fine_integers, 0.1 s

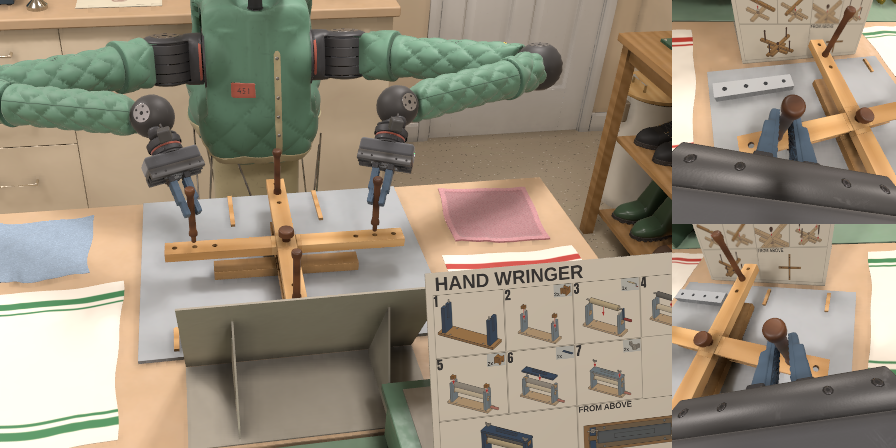R 821 -184 171, 71 32 -62, 41 -91 0, 13. L 822 186 171, 71 -32 -62, -41 -91 0, 13. Base. Camera 2182 -134 1060, -81 14 -56, 15 99 3
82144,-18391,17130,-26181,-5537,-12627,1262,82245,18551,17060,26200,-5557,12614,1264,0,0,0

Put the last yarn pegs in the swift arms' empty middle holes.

82150,-18376,16956,-26174,-5540,-12633,0,82258,18616,16879,26196,-5555,12614,0,2,-3,3
